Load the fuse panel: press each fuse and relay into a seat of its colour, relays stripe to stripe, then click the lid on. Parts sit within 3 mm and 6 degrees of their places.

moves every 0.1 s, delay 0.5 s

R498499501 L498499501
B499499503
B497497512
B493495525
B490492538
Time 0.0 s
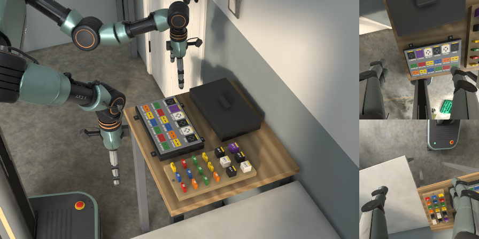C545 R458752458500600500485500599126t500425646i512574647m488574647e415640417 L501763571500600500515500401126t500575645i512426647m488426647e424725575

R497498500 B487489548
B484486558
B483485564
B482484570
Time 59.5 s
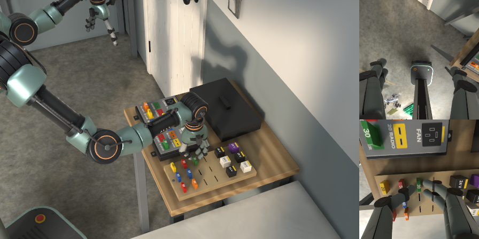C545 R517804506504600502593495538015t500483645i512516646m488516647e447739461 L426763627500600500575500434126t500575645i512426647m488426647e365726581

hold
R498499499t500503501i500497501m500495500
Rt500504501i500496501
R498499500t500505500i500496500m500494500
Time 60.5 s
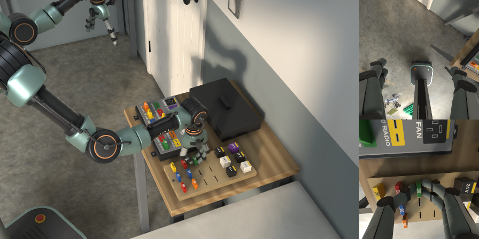C545 R516807506505600502592495538007t500487646i512512647m488511647e446740461 L426763627500600500575500434126t500575645i512426647m488426647e365725581

R497474502t500540468i500467480
R491471513t500539469
R484473526t500538470
R478482538
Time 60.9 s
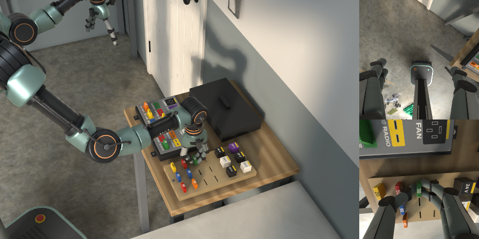C545 R516806506505600502592495538004t500489645i512510646m488509647e447740461 L426763627500600500575500434126t500575645i512426647m488426647e365725581

R475492543500500499500
R474497545
R473498545
R474498544501500499500
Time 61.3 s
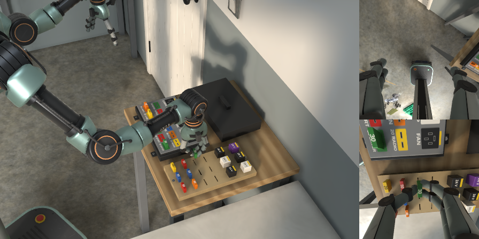C545 R513795511505600502592494538002t500491644i512510646m488509646e447739461 L426763627500600500575500434126t500575645i512426647m488426647e365725581

R473499544
R474499544
R474499545
R474499545
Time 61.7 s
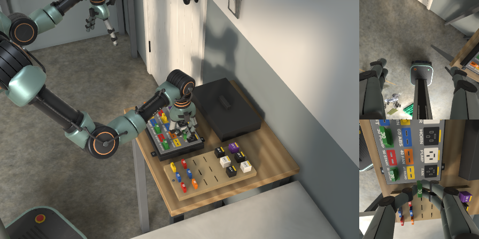C545 R503793530506600502592494538002t500491644i512510646m488509646e441746475 L426763628500600500575500434126t500575645i512426647m488426647e365725581

R474499543500500499500
R475498541
R477499538501500499500
R482504530
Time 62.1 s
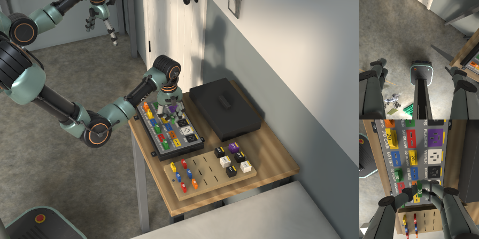C545 R492793549507600503592493538002t500491644i512510646m488509646e433749492 L426763627500600500575500434126t500575645i512426647m488426647e365725580

R487509522501500499500
R492512511
R496511503
R499506499
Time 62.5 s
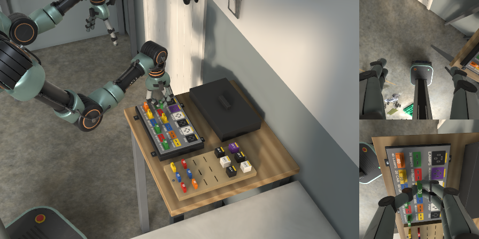C545 R482793567508600503592492538002t500491644i512510646m488509646e425747507 L426763628500600500575500434126t500575645i512426647m488426647e365726580

hold
hold
hold
hold
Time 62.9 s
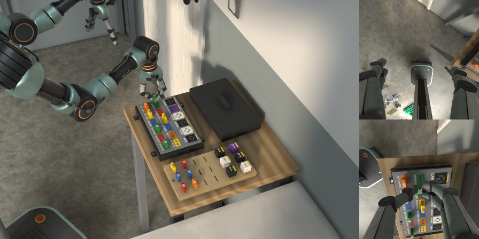C545 R478797574508600503592491537002t500491644i512510646m488509646e422747511 L426763628500600500575500434126t500575645i512426647m488426647e365726580

hold
R499499499
hold
R499499499
hold
Rt500538471i500466479m500465477
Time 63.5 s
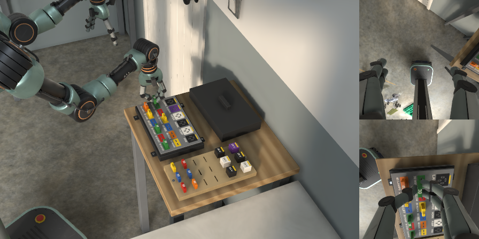C545 R478798573508600504592491537002t500491644i512510646m488509646e422747510 L426763628500600500575500434126t500575645i512426647m488426647e365726580

hold
R499500500500499500500
R501501501
R503502501500498500500
R504502501500498500500
R503502501499498500500
R501503501
R499504500
R498504500
